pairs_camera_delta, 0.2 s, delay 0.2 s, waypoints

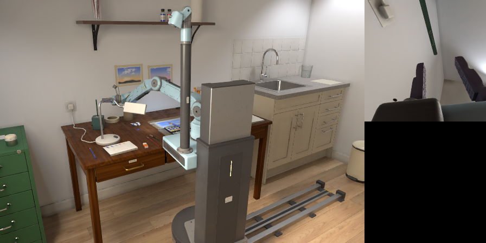R -574 -160 2016, -98 5 -20, 21 32 -92, 44. Base. Camera 731, 1 -94 -33

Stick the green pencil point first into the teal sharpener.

position x=+54 y=-26 z=+3 rotation rx=+0.0 ry=-0.1 rz=-0.2 grip=+5 | base forward=+0 left=+0 turn_left=+0.0
